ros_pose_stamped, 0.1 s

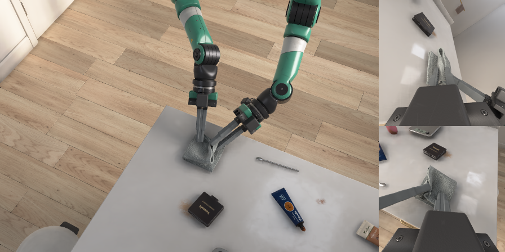R 394 19 791, 70 16 -70, 23 -97 0, 0. L 402 71 795, 75 -56 -36, -4 -58 81, 15. Base. Camera 1017 253 1872, -50 -22 -84, -35 93 -3
right_pose: {position: {x: 0.3943, y: 0.0192, z: 0.7911}, orientation: {x: -0.916, y: -0.106, z: -0.385, w: 0.045}}
right_gripper: {position: 0.0000}
left_pose: {position: {x: 0.4019, y: 0.0713, z: 0.7950}, orientation: {x: 0.807, y: 0.171, z: 0.373, w: 0.425}}
left_gripper: {position: 0.0148}
base: {forward: 0.0000, left: 0.0000, turn_left: 0.000}

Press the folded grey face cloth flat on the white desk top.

right_pose: {position: {x: 0.3945, y: 0.0207, z: 0.7878}, orientation: {x: -0.916, y: -0.108, z: -0.384, w: 0.045}}
left_pose: {position: {x: 0.4015, y: 0.0710, z: 0.7945}, orientation: {x: 0.807, y: 0.171, z: 0.372, w: 0.426}}
left_gripper: {position: 0.0198}
base: {forward: 0.0000, left: -0.0003, turn_left: 0.000}
